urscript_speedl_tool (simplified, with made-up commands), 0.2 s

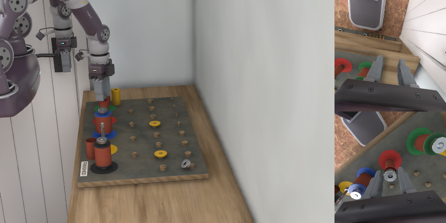R -242 678 1748, 0 100 0, 31 0 95, 39. L -398 635 1940, 0 100 1, -10 -1 100, 38. Base. Camera 798, -1 39 92, 100 2 0

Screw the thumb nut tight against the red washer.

right: speedl(in_tool([0.000, 0.000, 0.000, -0.01, 0.00, -2.05]), a=5)
right: rq_move(150)
left: speedl(in_tool([0.000, 0.000, 0.000, 0.00, 0.00, 0.00]), a=5)
left: rq_move(152)
set_base([0.000, 0.000, 0.00])
